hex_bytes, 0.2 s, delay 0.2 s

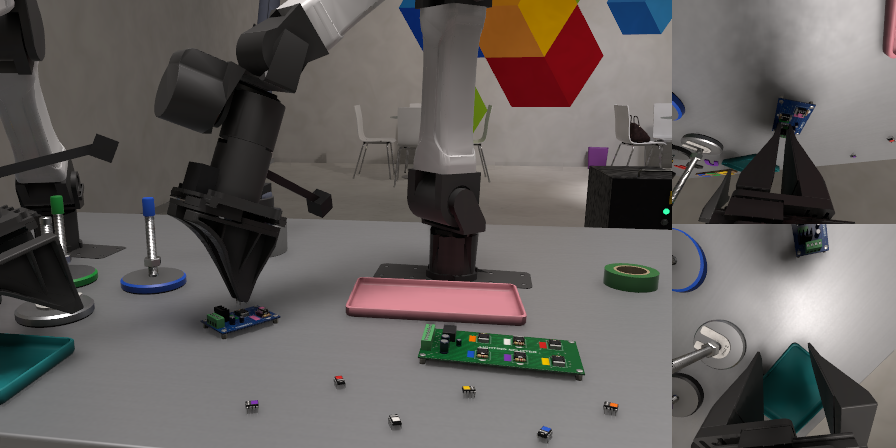R -260 189 552, 25 96 15, 66 -5 -75, 60. L -100 208 619, -27 93 -24, 65 -1 -76, 9. Camera 243, 0 22 98, 100 1 0

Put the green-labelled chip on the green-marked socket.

800800800800800800333800800800800800800E66
